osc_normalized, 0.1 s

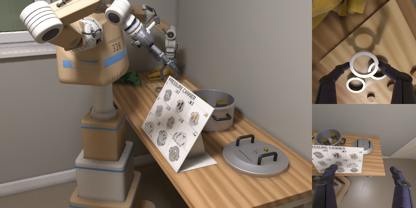R 344 -337 467, 62 26 -74, 47 -88 9, 126, tips 0 -74 146, 0 74 147. L 261 633 66, 0 0 -100, 99 -11 0, 64, tips 0 41 146, 0 -40 146. Base. Camera 478 -1450 801, -13 91 -40, 99 15 1

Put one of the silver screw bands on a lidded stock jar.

[0.000, 0.000, 0.000, 0.000, 0.000, 0.000, -1.00, 0.000, 0.000, 0.000, 0.000, 0.000, 0.000, 0.059, -0.117, 0.071, 0.004, -0.004, 0.119, 0.22, 0.000, 0.000, 0.000, 0.000, 0.000, 0.000, 0.000, 0.000, 0.000]
